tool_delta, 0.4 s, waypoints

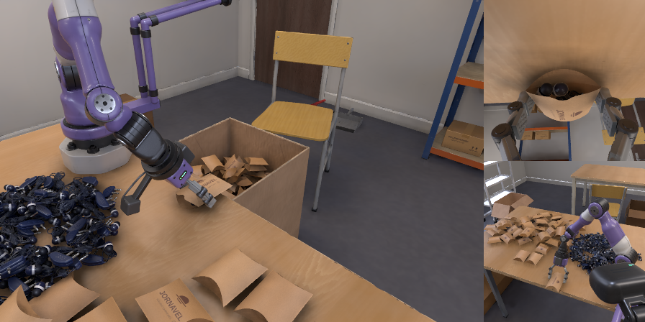R -83 407 543, 36 85 39, -74 0 67, 67. Camera 1171, 1 52 85, 100 -1 0

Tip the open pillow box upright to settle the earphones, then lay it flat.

R455499519500516500496
